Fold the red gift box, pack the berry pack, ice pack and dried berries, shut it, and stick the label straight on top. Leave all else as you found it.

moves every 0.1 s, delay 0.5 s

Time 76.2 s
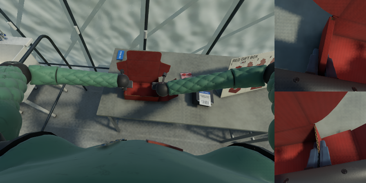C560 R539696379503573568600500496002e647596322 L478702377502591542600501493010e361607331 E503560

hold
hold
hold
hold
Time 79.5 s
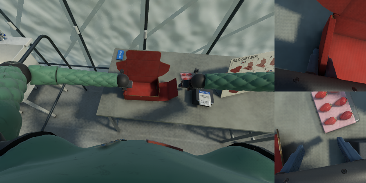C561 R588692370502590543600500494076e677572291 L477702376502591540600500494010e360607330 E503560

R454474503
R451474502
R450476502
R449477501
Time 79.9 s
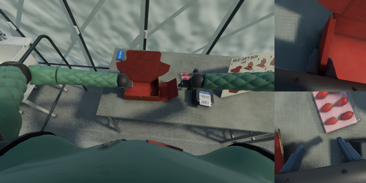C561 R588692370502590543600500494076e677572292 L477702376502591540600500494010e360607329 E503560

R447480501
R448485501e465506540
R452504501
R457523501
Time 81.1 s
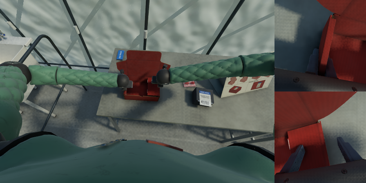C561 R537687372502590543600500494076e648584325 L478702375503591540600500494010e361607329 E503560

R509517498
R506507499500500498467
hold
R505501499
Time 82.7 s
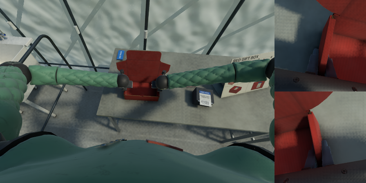C561 R539699372502590543600500494009e646591324 L477702376502591541600500494010e361607329 E503560

R501505499500500500509
R501511499
R501518499500500498500
R502523499499500496500
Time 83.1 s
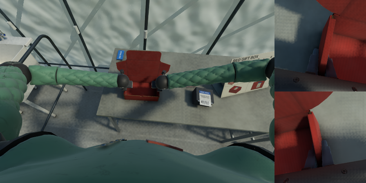C561 R539699372502590543600500494008e646590324 L477702376502591541600500494010e361607329 E503560

R502515500500500497509
hold
R502511502
hold
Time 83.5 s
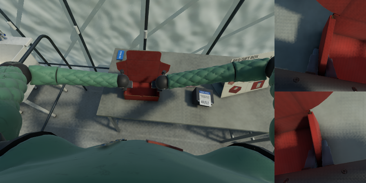C561 R539699373502590543600500494009e646590325 L478702376502591541600500494010e361607330 E503560

hold
R502510502505500498500
hold
hold
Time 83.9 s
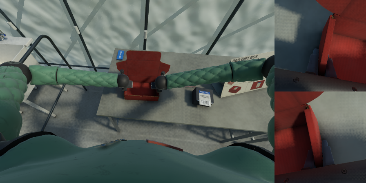C561 R539703372504592538600498494010e644591327 L478702376502591541600500494010e361607330 E503560

L500499500500500500500
hold
L500499500
hold
L500499499500500500500
hold
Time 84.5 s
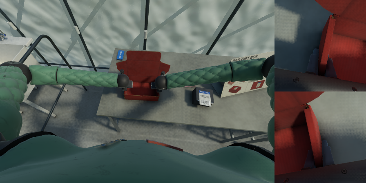C561 R539703372504592538600498494010e644591327 L478702377502591541600500494010e361607330 E503560

hold
hold
R502510503505500498520 L500499500501500500520
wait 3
R501505502 L500495498502500500500
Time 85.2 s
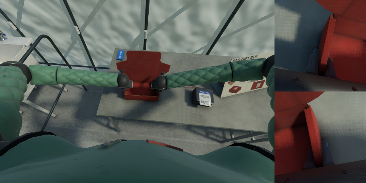C561 R539703372504592538600498495010e644591327 L478702376502592540600500494010e361607330 E503560

R501491496 L499480492503500500500
R500473489 L498463485
R498453482 L496447481
R500442480 L490441482
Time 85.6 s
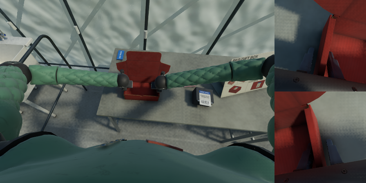C561 R539703372504593537600497495030e644591327 L478702376502592540600500494030e361607330 E503560

R509441488 L475446494
R520447499499500500540e523465490 L460457508
R535460508495499500540e529461483 L450470520
R548472514491498501540e532462475 L445478526500500500540
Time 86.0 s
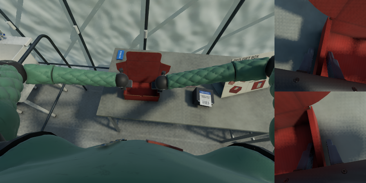C561 R539696368505591540600497495030e645589324 L477692371503591542600500494030e358604328 E503560

R557482517488498501540 L445483532500500500540
R557488517487498501540 L453486537500500500540
R557494520487498501539 L464490547500500501540
R555500524486497501500 L478492556499500501521
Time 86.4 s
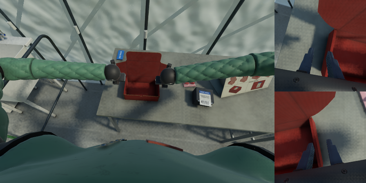C561 R544673366505591540600497495030e654577322 L465672372503590542600500494030e346592325 E503560

R551505530486497501500 L495496561496500500500e521495529
R549509536487498501500 L506499565494500500500e532497540
R546514538489498501500 L514501565492500501500
R541518536492498501500 L516502561490500501500
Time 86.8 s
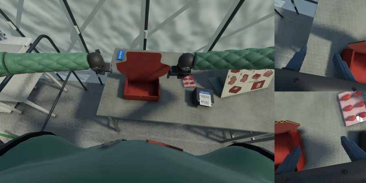C561 R567666373503597524600497498103e668563309 L444665386503591542600500494070e333580313 E503560

R536523533e486510518 L518503560489501501500
R528526526 L518506558490501501500
R518526517 L518510559489500501500
R508522508 L517514557489500501500e572512544
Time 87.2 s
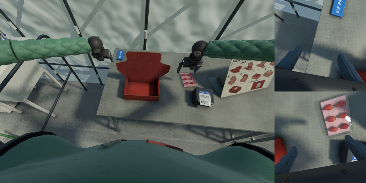C561 R588670386501600505600499502110e671558305 L442665412502593536600500494083e338576322 E503560

R503513502 L518519556490501501500
L517523553491501501500
L514528544493500501500
L511529537495500501500
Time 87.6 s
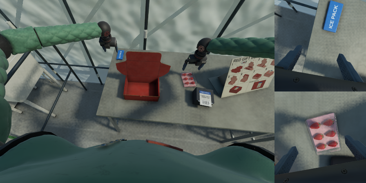C561 R602680399499600500600501504110e668561308 L449667438501598520600500493083e357577339 E503560

L507529526497500501500
L504528515
L500521506500500501500
L498510500
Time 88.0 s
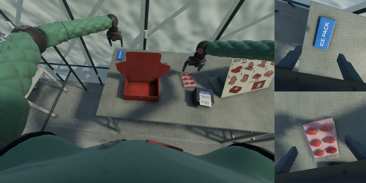C561 R603685400500600500600500504110e666564309 L456676461501600505600500492083e384582354 E503560

L498501498
hold
hold
hold
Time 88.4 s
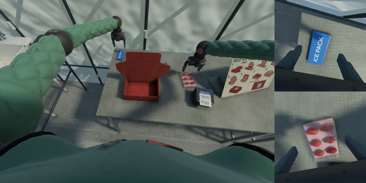C561 R603685400500600500600500504110e665564309 L459688472500600500600500492083e409590359 E503560

hold
R500499498
hold
hold
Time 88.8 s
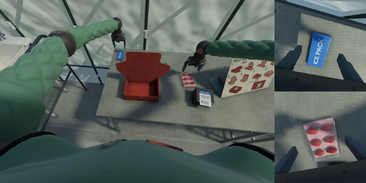C561 R603685400500600500600500504110e666564309 L459689472499600500600501492083e412591360 E503560

hold
hold
R500512490500499500500 L498509489
R501526482500498500500 L497521481e509513497
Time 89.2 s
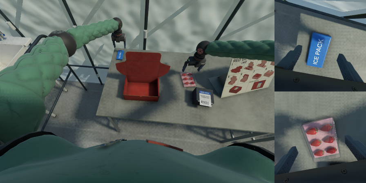C561 R603685400500600500600500504110e666564309 L459690472499600500600501492083e412592360 E503560

R501537482500498500500 L496530480
R500536490500498500500 L497527487
R500533494e485521513 L498526491
R499522498e486515513 L499518496
R499511500 L499509498
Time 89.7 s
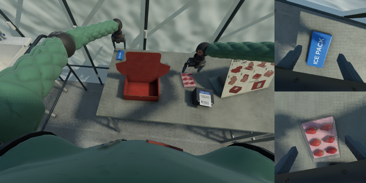C561 R603689397500600500600500505110e666565309 L459693469499600500600501492083e411592359 E503560

hold
hold
R499497498500500500497 L499496498500500499497
L500497498500500499496
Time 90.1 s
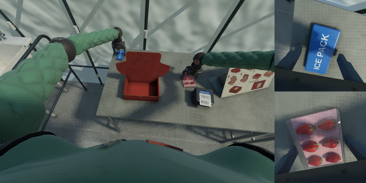C561 R604704394500600500600500507110e664572310 L458704465499600500600501492083e410598357 E503560

R500498499500500499497
L499499499500500500497
R499499499500500500497 L499498499
L499498498501500500497
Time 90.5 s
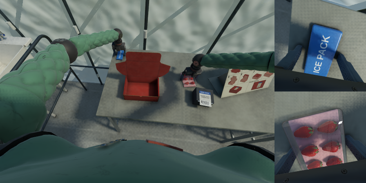C561 R604706394500600500600500507110e663573310 L458706465499600500600501492083e411599356 E503560

R499498499500500500497
L499497498500500500497
hold
R499498499501500500497 L499498499500500500497
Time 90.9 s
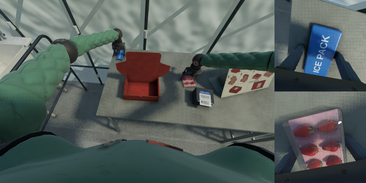C561 R604706394500600500600500507102e663573311 L458706465500600500600500492076e411599357 E503560

hold
R499498498500500500500 L499498498500500500497
hold
R499499499500500500497
